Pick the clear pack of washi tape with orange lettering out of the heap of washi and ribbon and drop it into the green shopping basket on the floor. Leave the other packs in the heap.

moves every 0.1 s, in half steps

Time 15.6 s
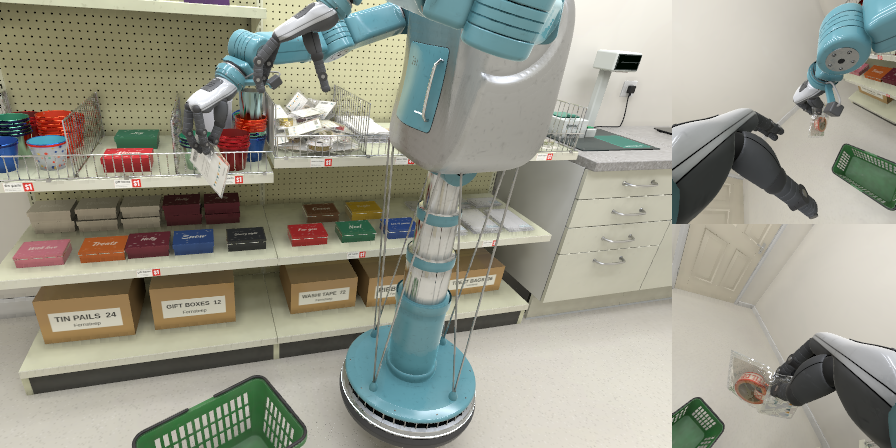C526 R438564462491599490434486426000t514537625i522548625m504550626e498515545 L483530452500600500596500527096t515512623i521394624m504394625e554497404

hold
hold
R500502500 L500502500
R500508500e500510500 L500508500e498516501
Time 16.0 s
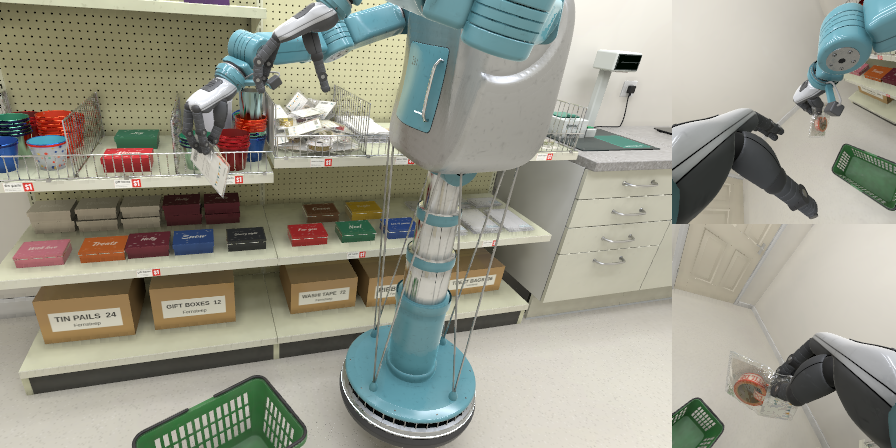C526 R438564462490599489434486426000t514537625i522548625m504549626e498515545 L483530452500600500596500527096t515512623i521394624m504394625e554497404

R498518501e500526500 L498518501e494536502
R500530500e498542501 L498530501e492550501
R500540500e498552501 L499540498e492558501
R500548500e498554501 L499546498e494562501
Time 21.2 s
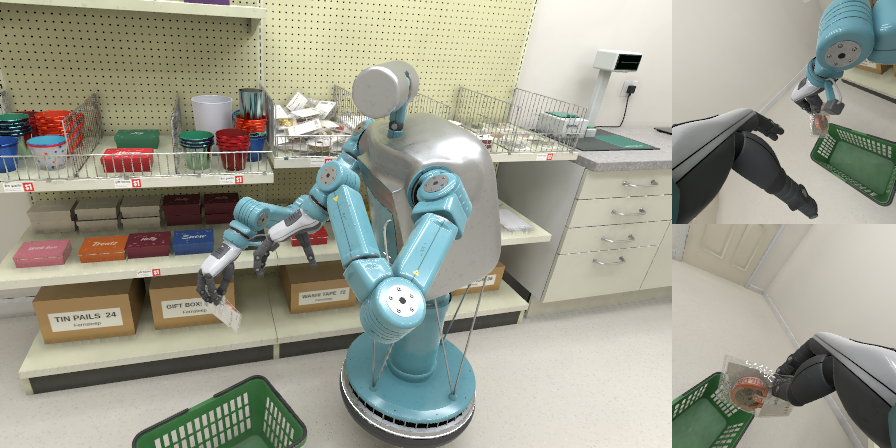C526 R438659462492599490434487426000t512538624i522548625m504551626e488638546 L481626451503600501596496527096t515512623i521394624m504394625e531612401

R500544500e494558496 L488566497501500493500e486556497
R500542500e494556496 L489564496501500493500e488556497
R502540499e496556495 L490562498503500492500e488554497
R502540499e496556495 L490562498503500492500e488554497
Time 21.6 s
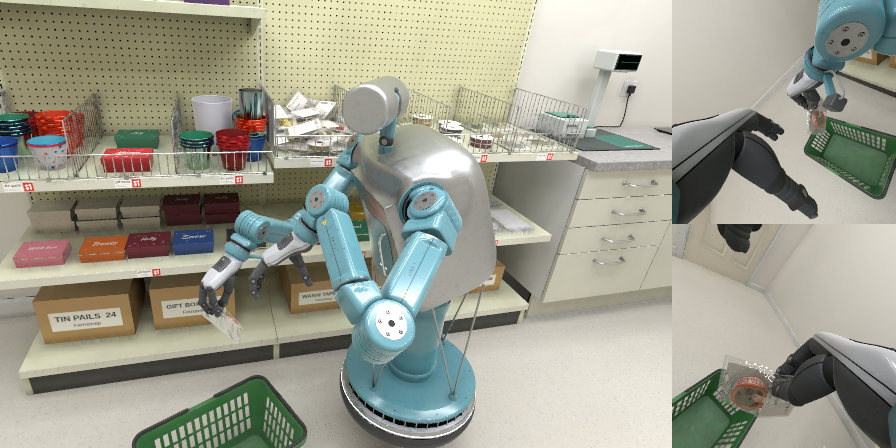C526 R438668462492599490434487426000t512538624i522548625m504551626e487650545 L479640451509600503596491526096t515512623i521394624m504394625e529624400

R500542500e496556495 L490566498501500493500e488558497
R498542501e496556495 L490564498501500493500e488558497
R500540500e498556494 L490564498501500493500e488556497
R500534500e497554493 L490558498502500495500e485552496
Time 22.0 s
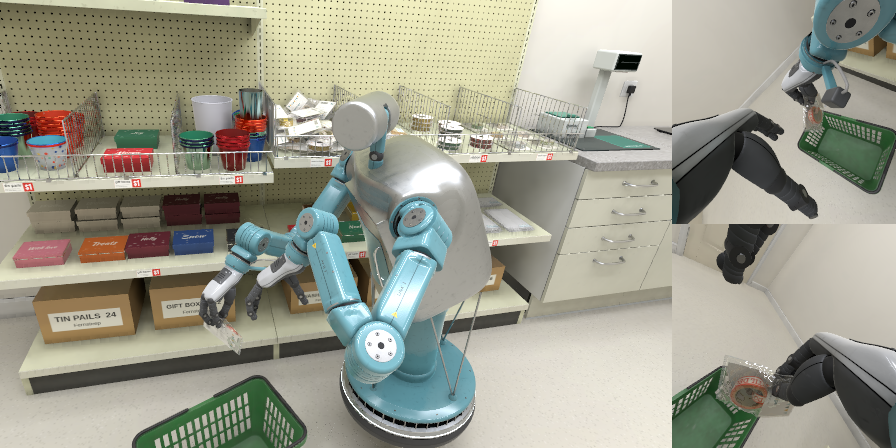C526 R438676462492599490434487426000t512538624i522548625m504551626e486661544 L477653450514599504595486526096t515512623i521394624m504394625e526636399

R500528500501500502500e496552491 L493546499502500495500e479548496
R500516500e499536492 L497530499e484534498
Re502516495
R502496499 L500502500
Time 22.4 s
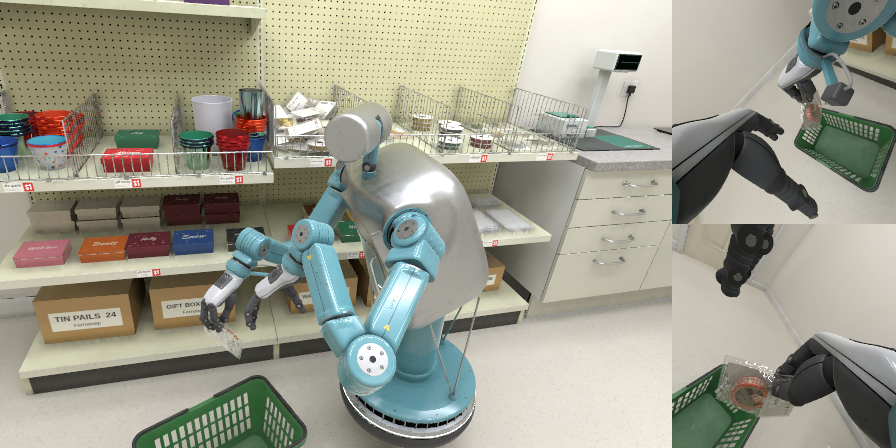C526 R438678462491599490434486426000t512538624i522548625m504551626e486669542 L476658450515599505595484526096t515512623i521394624m504394625e523643399

R500500500500500500500
hold
R500504500
hold
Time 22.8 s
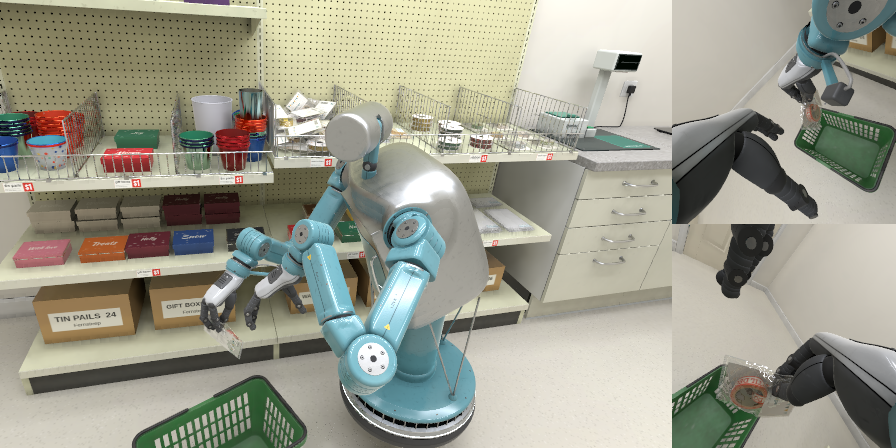C526 R438678462491599490434486426000t512538624i522548625m504551626e486669542 L476658450515599505595484526096t515512623i521394624m504394625e523643399

R500510500
R500534500e491508524
R500562500e479510542
R500588500e473508553
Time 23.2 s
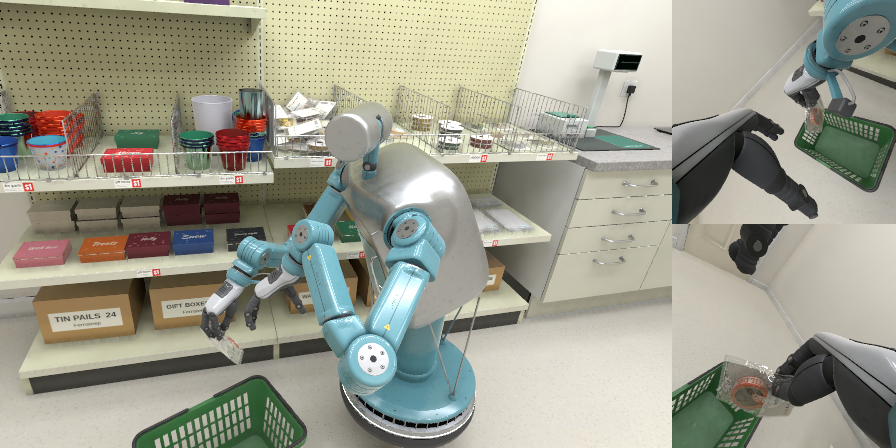C526 R438687462491599490434486426000t512538624i522548625m504551626e484670546 L476658450515599505595484526096t515512623i521394624m504394625e523643399

R500602500e472506551
R501610502e473500544
R500612500e476496534
R500610500e477492523
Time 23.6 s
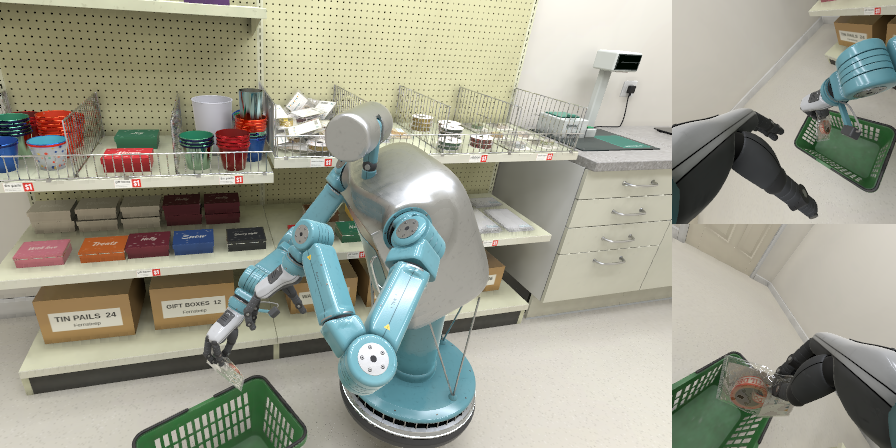C526 R438709462491599490434486426000t512538624i522548625m504551626e478670555 L476658450515599505595484526096t515512623i521394624m504394625e523643399

R501612502e488494507
R500610500e493492494
R502606499e497488482
R500602500e498486470
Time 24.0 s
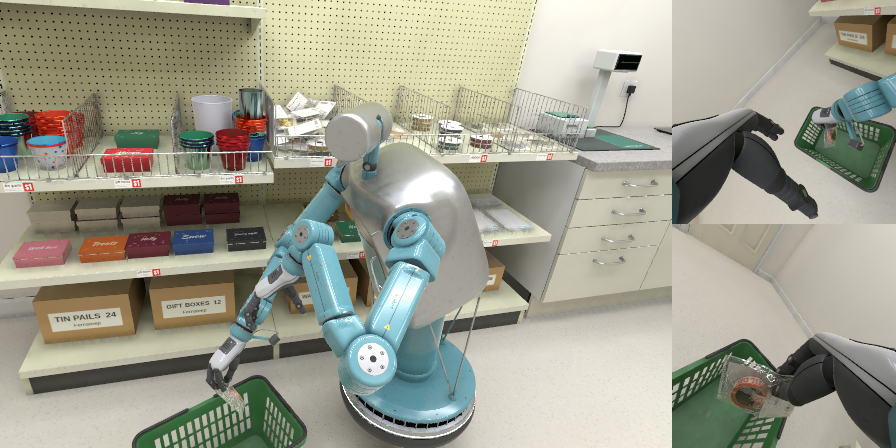C526 R438732462491599490434486426000t512538624i522548625m504551626e476668554 L476658450515599505595484526096t515512623i521394624m504394625e523643399

R498590501e508486462
R498570501e517492458
R500550500e522496465
R503526501
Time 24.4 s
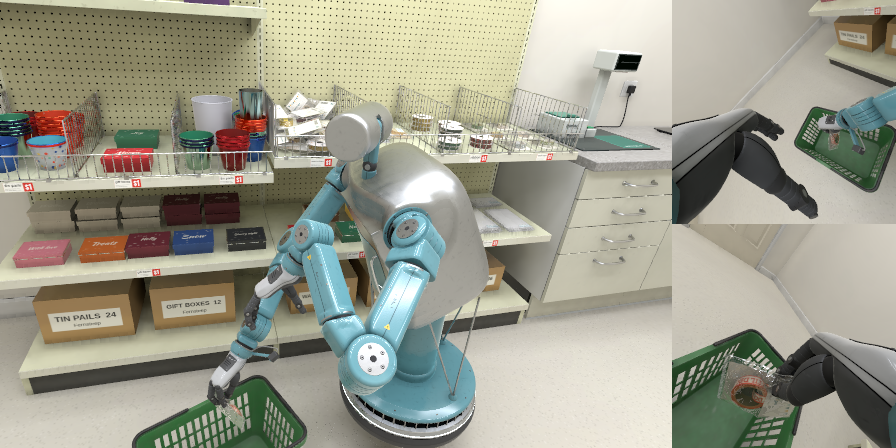C526 R438746462491599490434486426000t512538624i522548625m504551626e479666546 L476658450515599505595484526096t515512623i521394624m504394625e523643399

R500510500
R500500500
hold
hold
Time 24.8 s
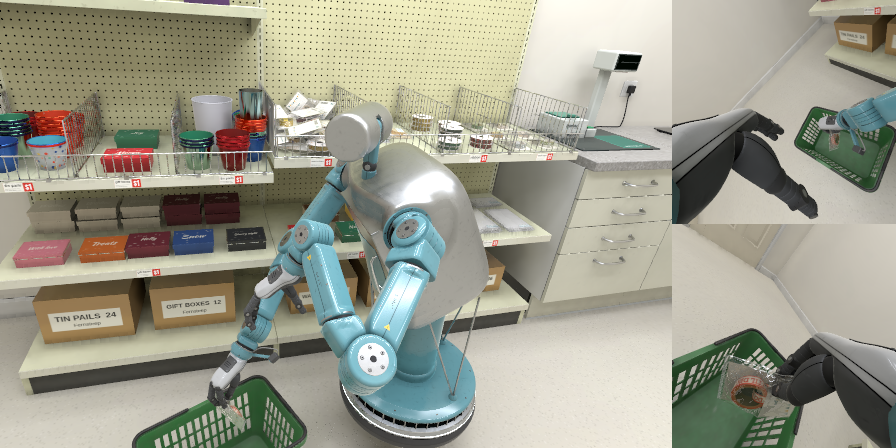C526 R438746462491599490434486426000t512538624i522548625m504551626e479666545 L476658450515599505595484526096t515512623i521394624m504394625e523643399

hold
hold
hold
hold
Rt504507497i499498499m500500498
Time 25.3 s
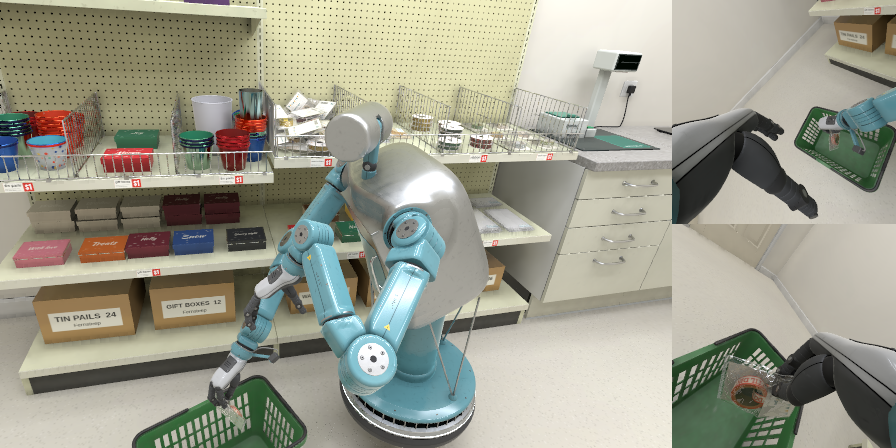C526 R438746462491599490434486426000t512538624i522548625m504551626e480666545 L476658450515599505595484526096t515512623i521394624m504394625e523643399

Rt503492500i500515502m500515500
Rt502478501i501529501m500523500
Rt501474501i500530500m500524500
Ri499520498m500517499
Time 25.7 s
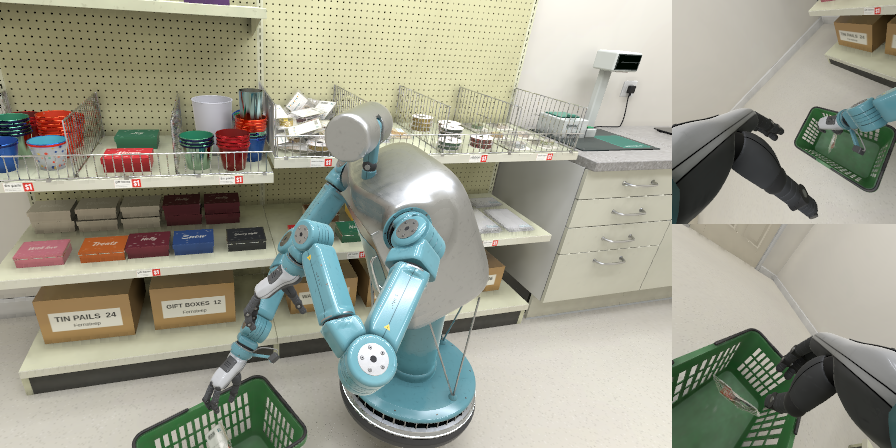C526 R438746462491599490434486426043t515517625i522576626m504575626e480666545 L476658450515599505595484526096t515512623i521394624m504394625e523643399

Rt500492499i498508499
Ri499502500
hold
hold
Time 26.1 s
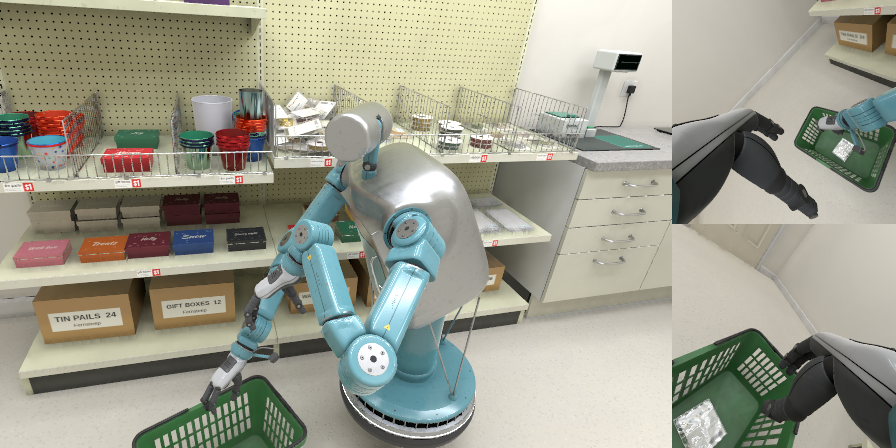C526 R438746462491599490434486426052t515513624i521581625m504581625e480666545 L476658450515599505595484526096t515512623i521394624m504394625e523643399

hold
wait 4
R500492500
R500480500
R498464501e476494525
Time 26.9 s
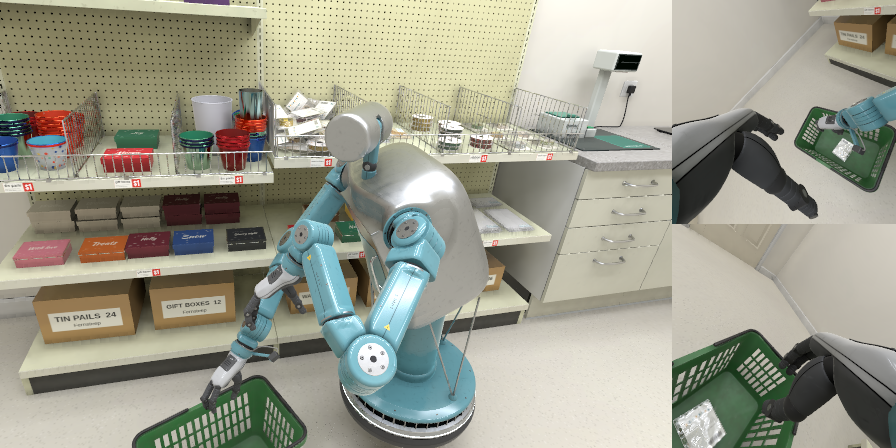C526 R438744462491599490434486426053t515513624i521580626m504581625e478666546 L476658450515599505595484526096t515512623i521394624m504394625e523643399

R500450500e465486530
R500438500e460482534
R500428500e462482534
R500422500e465480530
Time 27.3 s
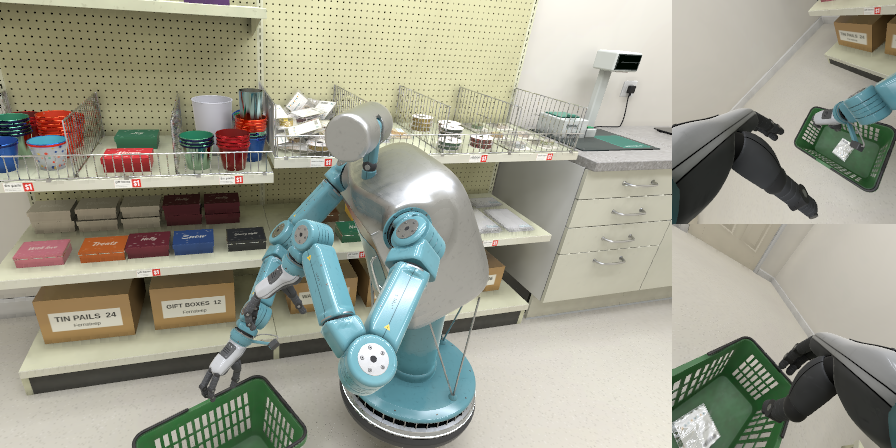C526 R438732462491599490434486426053t515513624i521580626m504581625e471663553 L476658450515599505595484526096t515512623i521394624m504394625e523643399

R500420500e467476525
R500426500
R500436500
R500448500
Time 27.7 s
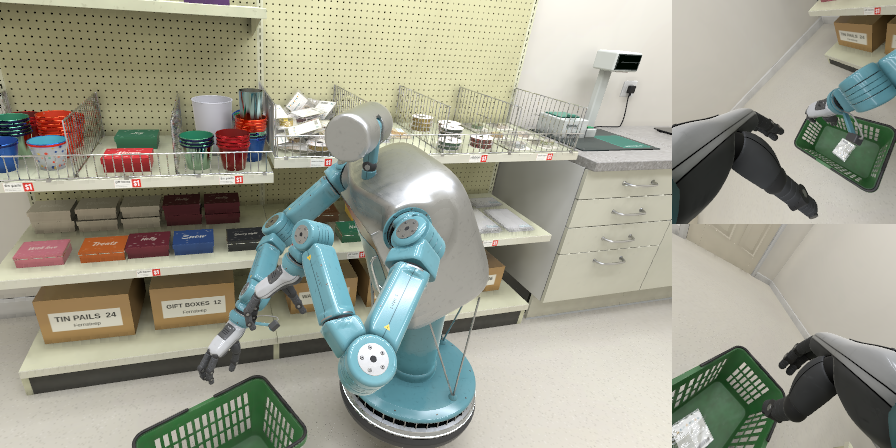C526 R438716462491599490434486426053t515513624i521580626m504581625e465659557 L476658450515599505595484526096t515512623i521394624m504394625e523643399

R500462500
R498478501
R500492500
hold
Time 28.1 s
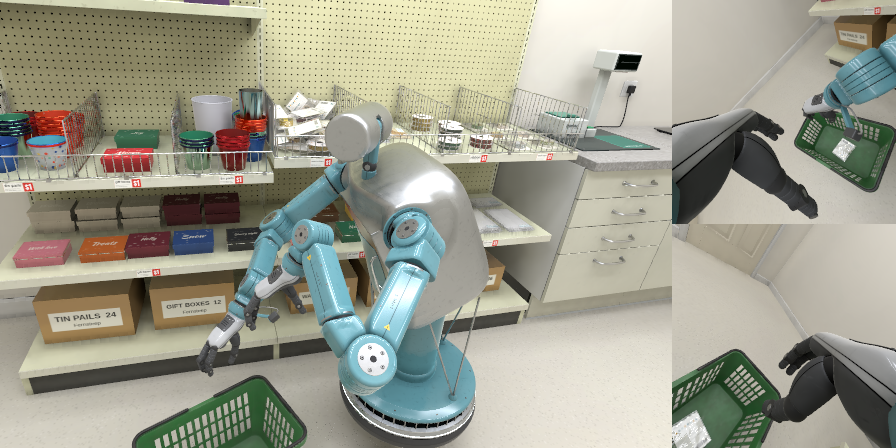C526 R438711462491599490434486426053t515513624i521580626m504581625e464657558 L476658450515599505595484526096t515512623i521394624m504394625e523643399

hold
hold
hold
hold
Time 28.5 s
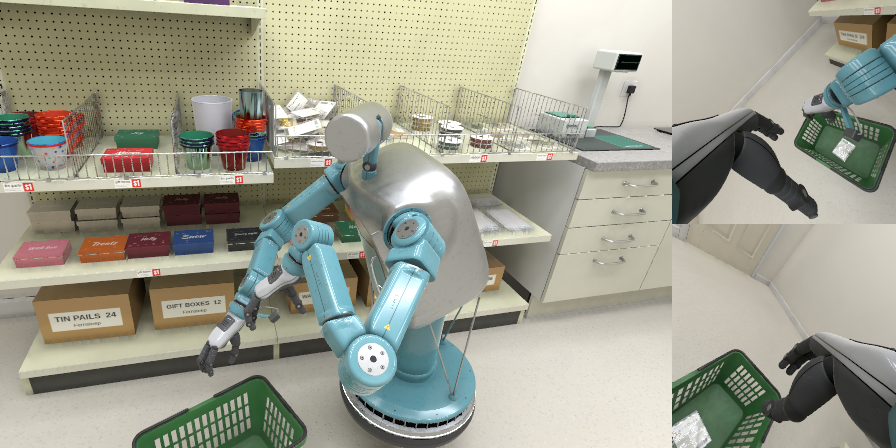C526 R438711462491599490434486426053t515513624i521580626m504581625e464657558 L476658450515599505595484526096t515512623i521394624m504394625e523643399

hold
hold
hold
hold
